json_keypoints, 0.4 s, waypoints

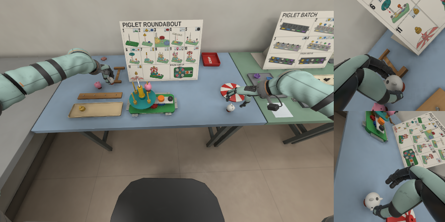R 512 -309 74, 3 -2 -100, 62 79 1, 50, tips 12 8 104, 20 70 105, 6 71 105. L 664 321 66, -1 0 -100, -100 0 1, 28, tips 12 -16 104, 20 -57 105, 6 -57 105. Base. Head 1 46. Camera 170 1 518, 54 1 -84, 2 -100 0
{"right": {"points": [507.9, -307.2, 193.6, 490.5, -336.9, 73.5, 533.5, -281.8, 74.0], "thumb": [12.5, 8.1, 104.4], "index": [20.4, 70.4, 105.1], "middle": [5.7, 70.8, 105.2]}, "left": {"points": [665.3, 321.5, 185.5, 640.0, 320.9, 65.8, 687.9, 320.9, 65.3], "thumb": [12.5, -16.5, 104.4], "index": [20.3, -56.9, 104.9], "middle": [5.5, -56.9, 105.4]}, "base": [0.0, 0.0, 0.000], "head": [0.017, 0.803]}

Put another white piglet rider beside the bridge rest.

{"right": {"points": [507.9, -307.2, 193.6, 490.4, -337.0, 73.4, 533.6, -281.6, 73.9], "thumb": [12.6, 8.6, 104.4], "index": [20.3, 70.6, 105.1], "middle": [5.6, 71.5, 105.0]}, "left": {"points": [670.5, 330.9, 168.5, 652.6, 330.5, 48.7, 686.0, 330.5, 48.3], "thumb": [12.7, -25.3, 103.6], "index": [19.8, -53.3, 104.5], "middle": [5.4, -52.2, 103.8]}, "base": [-0.1, 0.1, 0.000]}
